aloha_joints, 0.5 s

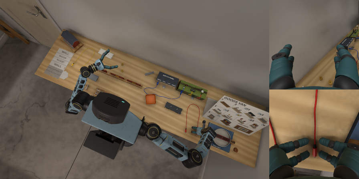R joints 97 107 -131 79 97 -54 49, 233 -649 3, 4 1 -100, 20 -98 0, 21, tips 19 -18 109, 19 18 109, -19 18 109, -19 -19 109. L joints -25 26 25 140 84 -44 31, 446 223 304, 80 -59 -7, -58 -74 -35, 112, tips 19 66 131, 19 -66 131, -19 -66 131, -19 66 131. Torso joints 789. Base. Camera 52 -125 1294, 23 9 -97, 39 -92 1
[-0.428, 0.458, 0.437, 2.448, 1.468, -0.775, 0.539, 1.00, 0.019, 0.066, 0.131, 0.019, -0.066, 0.131, -0.019, -0.066, 0.131, -0.019, 0.066, 0.131, 1.694, 1.866, -2.284, 1.383, 1.689, -0.945, 0.857, 0.19, 0.019, -0.018, 0.109, 0.019, 0.018, 0.109, -0.019, 0.018, 0.109, -0.019, -0.019, 0.109, 0.789, 0.000, 0.000, 0.000]

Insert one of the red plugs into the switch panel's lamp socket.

[-0.432, 0.454, 0.433, 2.444, 1.471, -0.772, 0.527, 1.00, 0.019, 0.066, 0.131, 0.019, -0.066, 0.131, -0.019, -0.066, 0.131, -0.019, 0.066, 0.131, 1.637, 1.807, -2.327, 1.342, 1.775, -0.862, 0.831, 0.18, 0.019, -0.019, 0.109, 0.019, 0.018, 0.109, -0.019, 0.019, 0.109, -0.019, -0.019, 0.109, 0.792, 0.000, 0.000, 0.000]
